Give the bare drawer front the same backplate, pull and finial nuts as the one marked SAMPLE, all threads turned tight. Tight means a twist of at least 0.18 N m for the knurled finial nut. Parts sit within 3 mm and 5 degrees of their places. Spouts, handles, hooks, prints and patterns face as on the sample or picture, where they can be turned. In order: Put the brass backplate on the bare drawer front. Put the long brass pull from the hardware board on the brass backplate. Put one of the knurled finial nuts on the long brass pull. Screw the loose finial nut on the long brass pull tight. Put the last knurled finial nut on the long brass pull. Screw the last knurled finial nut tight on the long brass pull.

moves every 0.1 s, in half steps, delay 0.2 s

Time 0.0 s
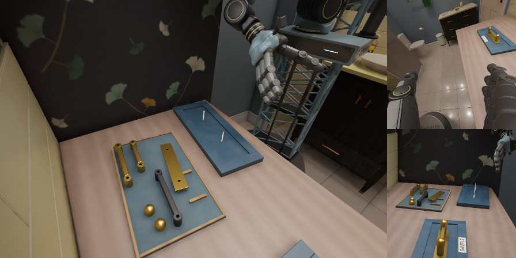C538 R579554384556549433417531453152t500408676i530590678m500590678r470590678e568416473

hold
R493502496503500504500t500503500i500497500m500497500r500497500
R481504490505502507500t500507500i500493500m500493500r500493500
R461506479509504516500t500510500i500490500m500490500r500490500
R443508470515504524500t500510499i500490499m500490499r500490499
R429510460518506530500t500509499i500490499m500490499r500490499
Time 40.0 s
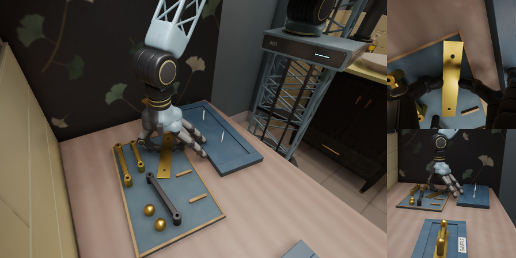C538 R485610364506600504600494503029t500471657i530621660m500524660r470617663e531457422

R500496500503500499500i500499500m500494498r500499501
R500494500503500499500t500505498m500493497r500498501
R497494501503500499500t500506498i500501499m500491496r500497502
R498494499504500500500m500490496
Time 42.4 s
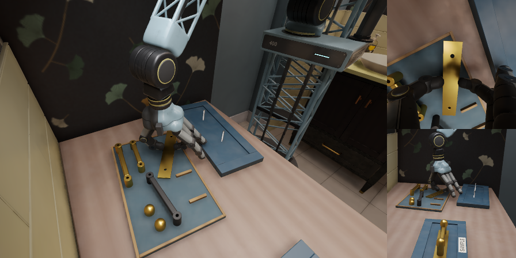C538 R487607364509599509599491494028t500472659i530608670m500524661r470604671e533456420

R506498501498506499500t500517491i500504497m500474486r500498502
R507498499498506499500
R507498499500508500500t500518490i500500499m500473484r500497502
R507498499500508500500
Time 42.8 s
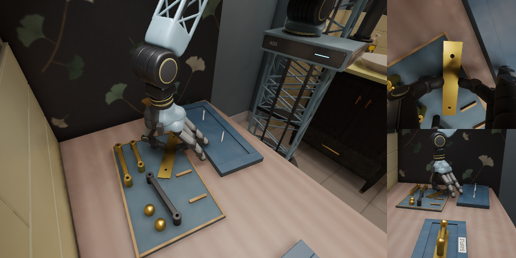C538 R489607364510599508599491489028t500472659i530609669m500523661r470602673e533456420

R507498499500506500500t500519489i500502498m500472483r500497501
R506498501498506499500
R505500498498506499500t500520489i500504497m500471482r500498501
R503502499500504500500t500520488m500470481
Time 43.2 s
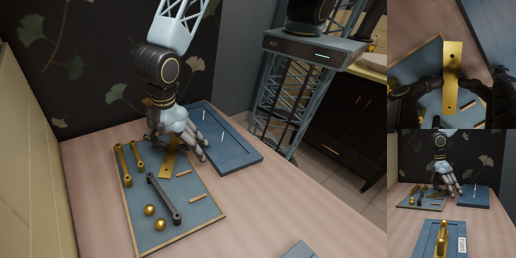C538 R490607364510599508598491485028t500472659i530605672m500523661r470599674e534455420

R503504499
R502502501t500521488i500504497m500469480r500498501
hold
hold
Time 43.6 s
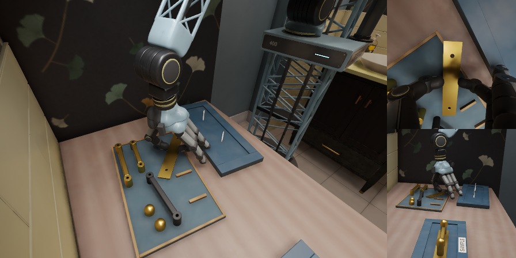C538 R491608363511599507598491482028t500472659i530604673m500523661r470597675e534455419

Rt500520488i500503498m500470481r500498501
Rt500510495i500502499m500484492r500499500
R500500500500500500500t500499500i500501500m500499500r500501500
Rm500501500
Rt500499500i500498501
Rt500498500i500499501m500502500
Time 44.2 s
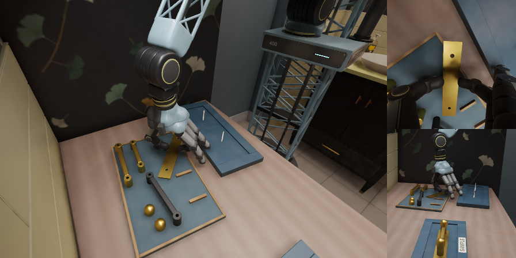C538 R491608363511599507598490482028t500472659i530604673m500523661r470597676e533456420

Rt500498500m500503500r500503498
Rt500495500i500503498m500506500r500506497
R500498500t500494499i500514490m500507499r500515491
R499500497t500496499r500516490
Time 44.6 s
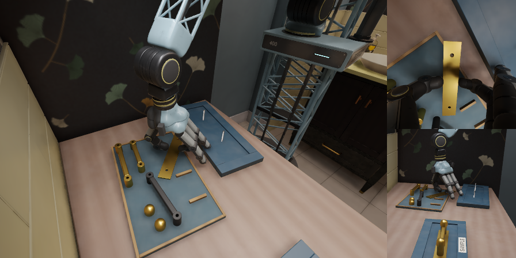C538 R491608363511599507598490482032t500470659i530604673m500526661r470599675e534455420

R499502493497500501500i500516488r500516489
R498502490496500503500i500506495r500513490
R498500490495500502500i500505496
R498498490495500502500i500505496r500505496
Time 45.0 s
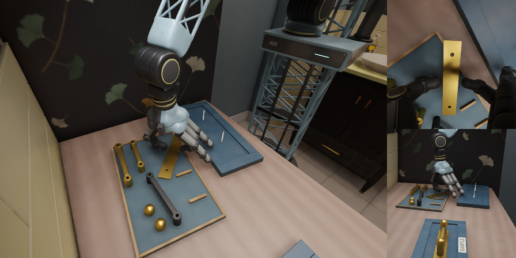C538 R491608362511599506598490482042t500466658i530618663m500532660r470617663e534456420

R498500490t500501500i500505496
R499504493497500501500i500504496r500501499
R501506494
R499508497i500503497
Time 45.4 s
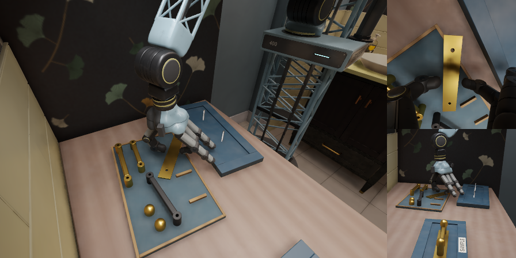C538 R490608360510599504598491482042t500466658i530623659m500532660r470625657e533456420

R500508500r500503497
R499508502
R499506502i500505496
R500504500
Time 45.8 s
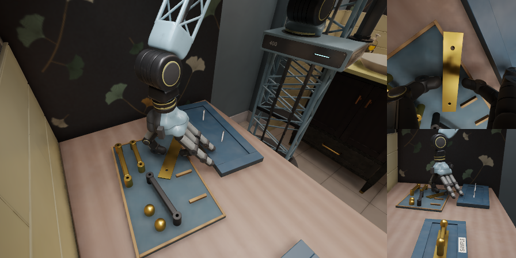C538 R490610360510599503598491483042t500467658i530621660m500532660r470622660e533457419

Ri500502498
Rt500499501
hold
hold
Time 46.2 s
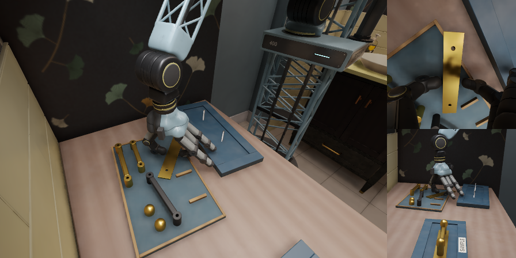C538 R490610360509600503598491482041t500467657i530624657m500532660r470622660e533457419

Rt500503501m500496500r500503497
Rt500505501m500495500
Rm500495500
Rt500504500m500495500
Rt500503500m500495500
Rt500503500m500500499
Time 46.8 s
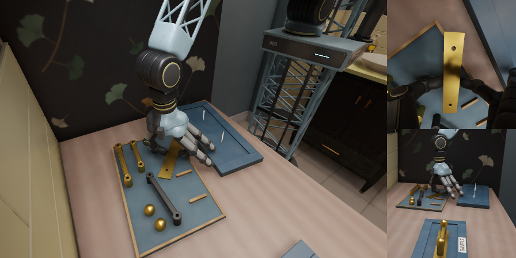C538 R490610360509600503598491482032t500471658i530624657m500526661r470621660e533457419

Rt500502499m500494498r500503497
R502504501i500497503r500502499
Ri500495504m500494498r500501499
Rt500502499i500496503
Ri500498502r500498502
Ri500498502r500496503
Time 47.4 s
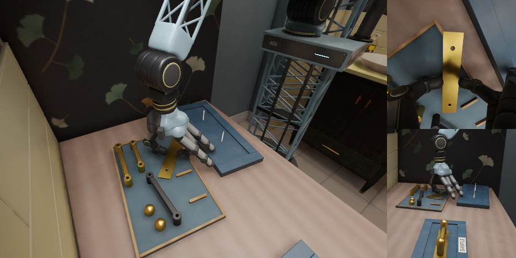C538 R490610360510599503598491483030t500471658i530620661m500524660r470622660e533457419

Rr500497502
Ri500499500r500499500
Ri500501499r500499501
R501502503i500499500m500496499r500499501
hold
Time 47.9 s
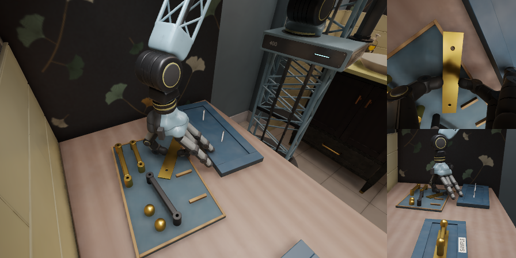C538 R490610360510599503598491483030t500471657i530619662m500524659r470618662e533457419

R501500503
hold
R500498500
R500496500499500502500
R500494500t500503499i500500501m500496499
R502492501t500504499m500495499
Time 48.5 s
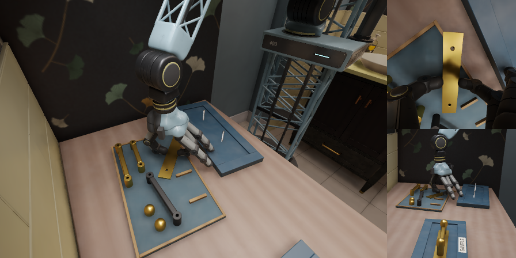C538 R490610360510599503598491483029t500471657i530617662m500524660r470617663e533457420

R500488500497500501500i500498502m500494498r500499501
R500484500t500505498i500500499m500493497r500498501
R500482500t500505498i500501499m500492497r500498502
R502490501499500502500t500505499i500499501m500494498r500498501
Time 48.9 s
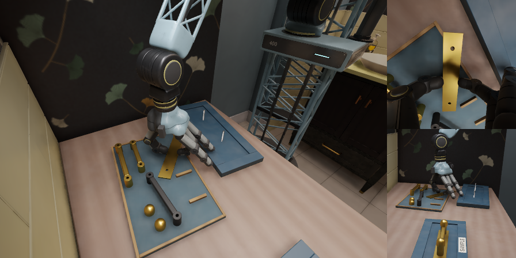C538 R490608360509600502598492483023t500473657i530617664m500520659r470617663e533454421

R500496500t500499502i500507494m500502503r500509493
Rt500501502m500501503
Rt500504501m500498502
Rt500506501m500496501
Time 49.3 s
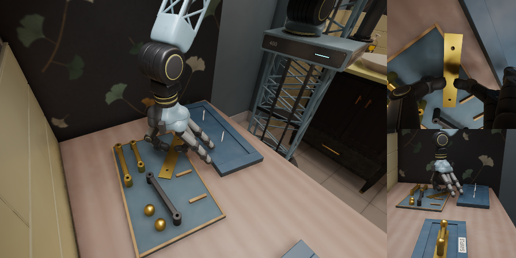C538 R490606360508600501598493483016t500477657i530620661m500516659r470620661e534453421

Rt500506500m500495500
Rt500505500m500495500
Rt500504500m500495500
Rt500501500m500499500
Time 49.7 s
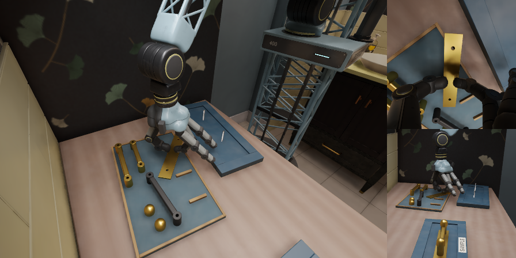C538 R490606360508600501598493483006t500482658i530624657m500512660r470623658e534453421

R502500505t500497500m500508500
R503500515t500493500m500512500
R506500523499500502500t500490500m500513500
R506498528t500489500m500512500
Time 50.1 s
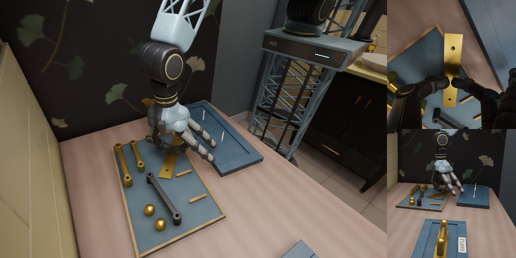C538 R490606361508600501598493483007t500483658i530624657m500513660r470623658e534452422

R505498525499500502500t500488501m500512500
R505500525
R505502525499500502500
R506500528t500497500
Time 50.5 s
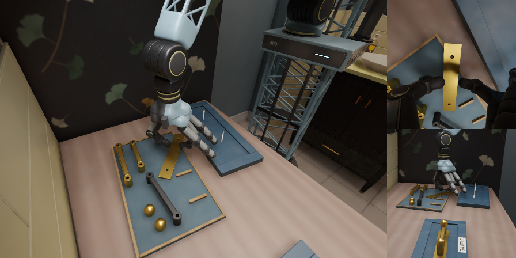C538 R492606366507600501598494483035t500470659i530625657m500528660r470623658e534449424

R506498528t500499499
R505500525497500501500
R504504522
R505506521
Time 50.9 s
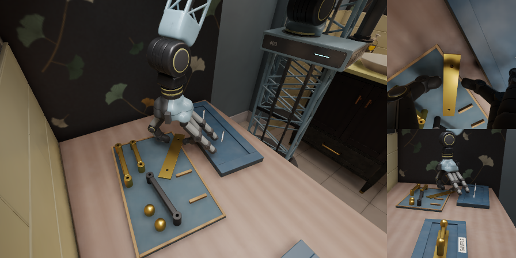C538 R492606371506600500598494483041t500467658i530625657m500531660r470623658e534447427

R503510515
R502514508
R501518503
R498516499
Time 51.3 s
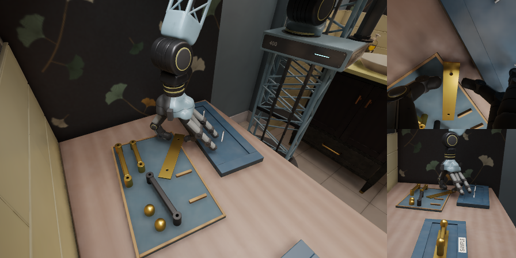C538 R493608375506600499598494483041t500467658i530625657m500531660r470623658e534447429

R500512500
R500506500
Rr500498501
hold
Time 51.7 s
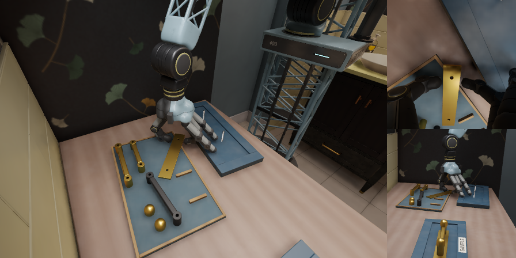C538 R493610375506600499598494483041t500467658i530625657m500531660r470624658e533448428

Rr500498502
Rt500502500m500498500r500502498
Rt500505500m500495500
hold
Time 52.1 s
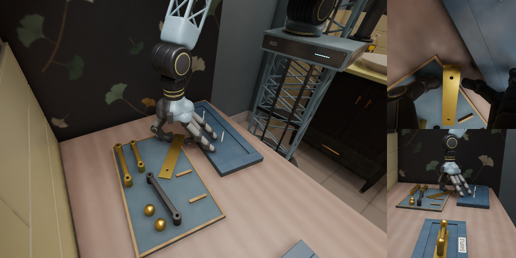C538 R493610375506600499598494483041t500467658i530625657m500531660r470623659e532448429

Rt500504500m500495500
Rt500503500m500495500
Rt500502499i500499501m500494497r500501499
Rt500509495i500494505m500483491r500498502
Rt500513493i500493506m500477487r500494505
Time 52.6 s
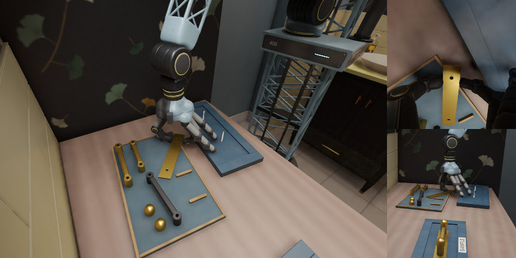C538 R493610375506600499598494483032t500471658i530624657m500526660r470623658e532448429

Rt500511495i500492506m500483492r500492507
Rt500509497i500492506m500485494
Rt500507498i500492506m500489496
R500504500t500504499m500492498r500494505
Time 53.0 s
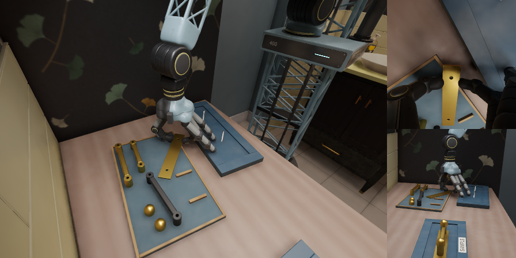C538 R493610375506600499598493483029t500472657i530616664m500524659r470622660e532448429

Rt500502500i500496503m500497500r500496503
R500504500i500499501m500497499r500497502
Ri500501499r500498501
R500502500i500501499r500497503
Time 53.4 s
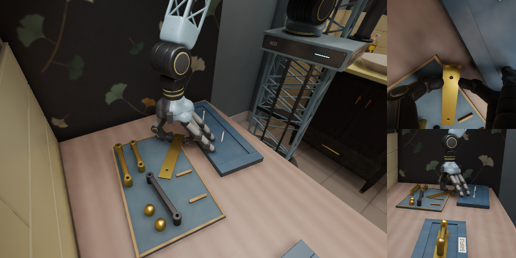C538 R493610375507600499598493483029t500472657i530615665m500524659r470621661e532448429

Ri500502499r500496503
R500500500
R500498500r500497502
R500498500t500502499i500503498r500497503
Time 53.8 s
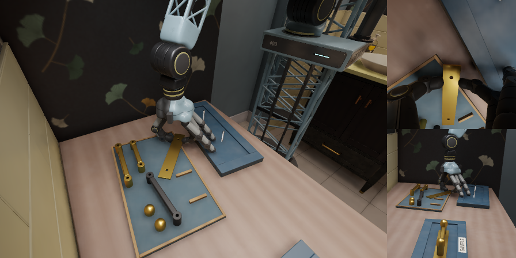C538 R493610375506600499598493483029t500472658i530618663m500524659r470620661e532448429

R500496500
R500494500504500500500t500503499m500496499
R500492500r500501499
R501492498505500498500m500495499
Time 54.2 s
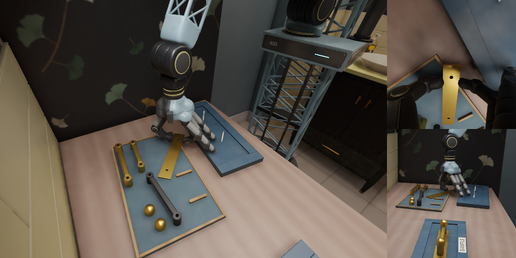C538 R493609375506600500598494483029t500472658i530618663m500524660r470619662e533448429

R500492500505500498500t500504499
R498492499505500498500t500504498m500494498r500502498
R500492500504500497500t500505498m500493497r500501499
R500492500504500497500
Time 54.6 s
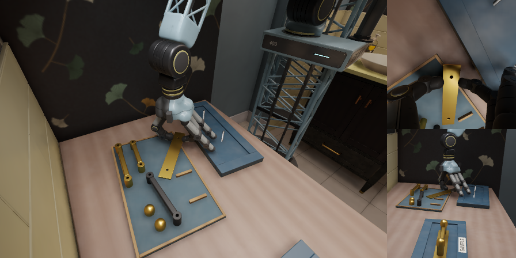C538 R493608375508600503598493482028t500472658i530618663m500524661r470618663e534448427

R500490500504500497500t500506497i500501499m500491496
R499490497504500497500
R501490498504500497500t500507497i500500499m500489495r500502498
R500496500503500499500
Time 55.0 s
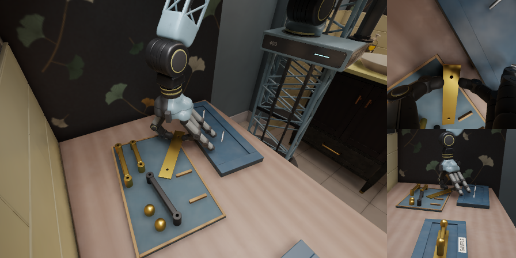C538 R493606375510599506598492482028t500473658i530617664m500524661r470616664e534448427

Rt500508497i500502499m500488495r500502498
Rm500487494r500503498
hold
Rt500509496i500500499m500485493r500503497
